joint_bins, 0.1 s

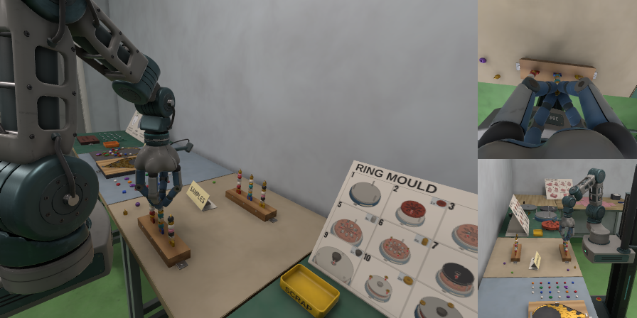R joints 89 -122 0 129 0 50 161, 298 -11 129, 0 0 -100, -62 -79 0, 8, tips 0 -13 157, 14 0 158, 0 14 157, -13 0 157. Torso joints 572. Base. Camera 79 -560 442, 64 71 -31, 76 -65 7

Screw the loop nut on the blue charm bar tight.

128 128 128 128 128 128 129 0 128 128 128 128 128 128 128 128 128 128 128 128 128 128 128 128
